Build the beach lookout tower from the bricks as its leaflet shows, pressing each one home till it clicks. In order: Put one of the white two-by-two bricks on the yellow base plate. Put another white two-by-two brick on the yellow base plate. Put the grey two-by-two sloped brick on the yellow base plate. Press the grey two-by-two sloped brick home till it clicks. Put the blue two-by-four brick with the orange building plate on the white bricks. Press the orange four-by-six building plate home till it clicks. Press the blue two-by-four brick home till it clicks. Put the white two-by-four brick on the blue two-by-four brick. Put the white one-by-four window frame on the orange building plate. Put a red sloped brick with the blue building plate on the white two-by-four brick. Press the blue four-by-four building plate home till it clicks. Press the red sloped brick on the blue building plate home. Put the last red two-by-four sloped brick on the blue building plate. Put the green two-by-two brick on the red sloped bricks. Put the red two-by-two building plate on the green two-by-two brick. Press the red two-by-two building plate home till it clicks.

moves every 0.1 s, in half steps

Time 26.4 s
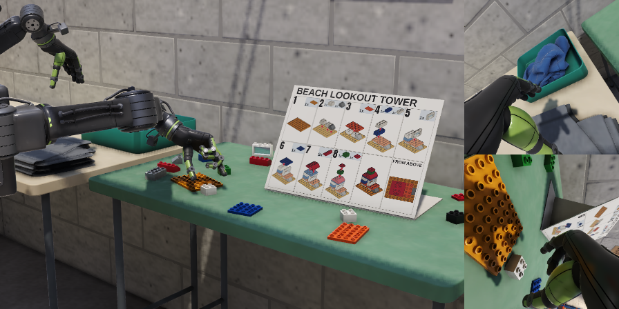C514 R483626689533570437589500546064t515500625i519597626m504560612r490540566l478539559e445572633 L375577772500600500448500415096t515512623i521394624m504394625r487393622l472396602e296566748

Rt501484497i506513497m501554524
Rm502531505
Rt500497499m501514499
hold
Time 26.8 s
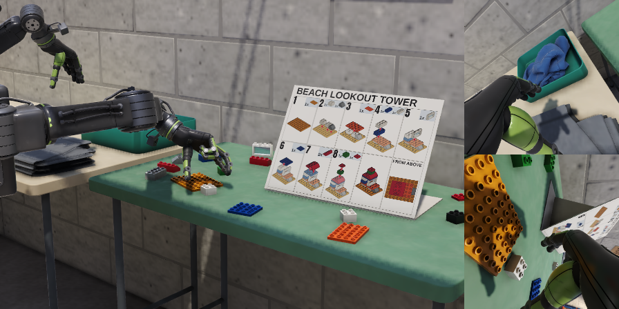C514 R483626690533570437589500546096t515488623i524606624m506605625r490540566l478539559e445572633 L375577772500600500448500415096t515512623i521394624m504394625r487393622l472396602e296566748

Rm500503500
Rt500506501i500496501m500496500
R501498496506500503500t500517501i500483501m500487500
R501496492511500506500t500516501m500487500
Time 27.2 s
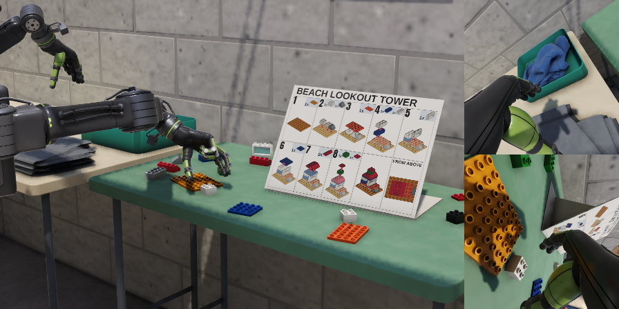C514 R483626689532572439589500546081t515500624i523594625m506597625r490540566l478539559e446572633 L375577772500600500448500415096t515512623i521394624m504394625r487393622l472396602e296566748

R504496490518500511500t500513500i500488500m500488500
R503496492526500514500t500512500i500488500m500488500
R503498492530500515500t500507500i500494500m500488500
R501498492532500515500t500506500i500495500m500495500
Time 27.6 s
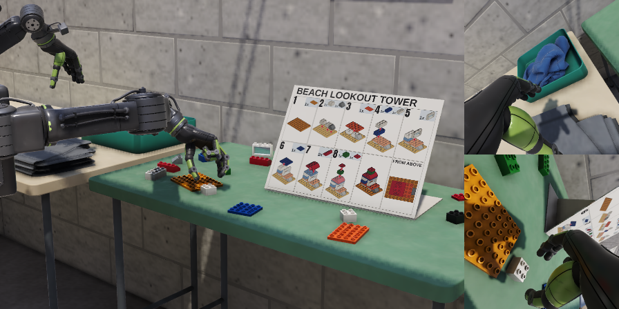C514 R484626689524586454589500546055t515512624i523582625m506582625r490540566l478539559e452572624 L375577771500600500448500415096t515512623i521394624m504394625r487393622l472396602e296566748

R501498492532500517500t500499500i500499500e526498450
R503498494532500517500t500504500i500497500m500499500r500501499
R503498492532500515500t500501500i500498500m500498500r500501500
R503498492532500515500t500505500i500498500m500497500
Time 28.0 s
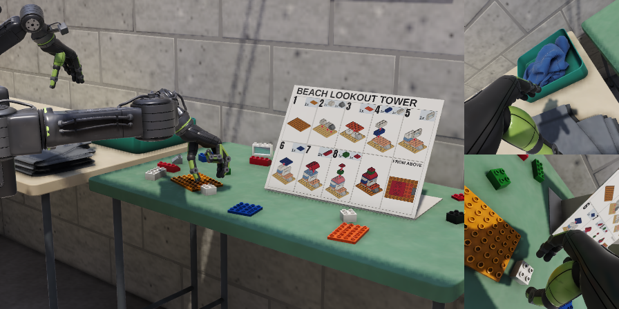C514 R484627689513596476589500546050t515515624i523579625m506581625r490541566l478539559e457572613 L375577772500600500448500415096t515512623i521394624m504394625r487393622l472396602e296567748

R503500492532500517500t500500501i501500500
R503500492532500517500t500499500i501500500
R501502492526500514500i500501500
R501502494521500509500i499500500
